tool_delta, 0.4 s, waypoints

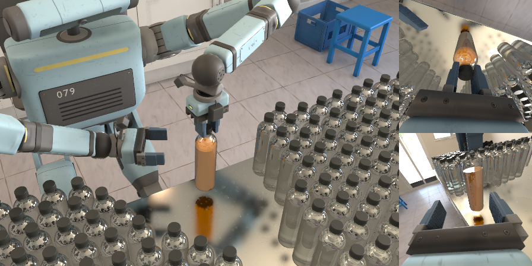R -101 789 880, 100 0 -1, -1 0 -100, 90. L 22 698 850, 0 100 0, 84 0 54, 27. Camera 951, 0 64 76, 100 -1 0

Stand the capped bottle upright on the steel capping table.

R499500494500500500500 L437534503500500500473
